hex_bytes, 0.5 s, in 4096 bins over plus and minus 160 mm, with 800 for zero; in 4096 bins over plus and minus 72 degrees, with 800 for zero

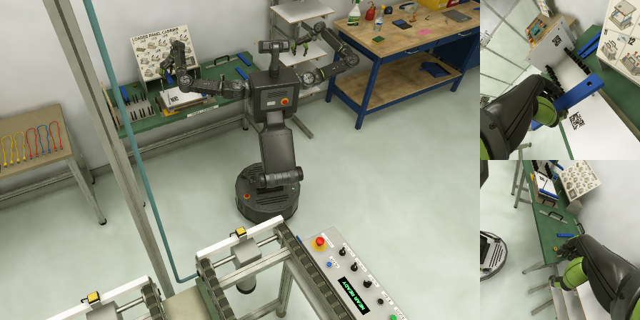R 385 1274 2174, -1 100 1, -97 -1 24, 51, tips 15 14 124, 21 79 125, 4 80 125, -13 80 121, -28 82 110. L -511 1357 2071, 1 100 0, 93 -1 37, 24, tips 15 -30 123, 20 -69 125, 4 -69 125, -13 -68 122, -28 -68 110. Base. Camera 2442, -1 73 68, 100 1 0

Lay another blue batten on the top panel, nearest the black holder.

80980B7FC80080080079680080080080080080080080080080080080080080080077764C9958048037E4E7E80080E80D8027F480C8008008007F67F480A800800800800800800
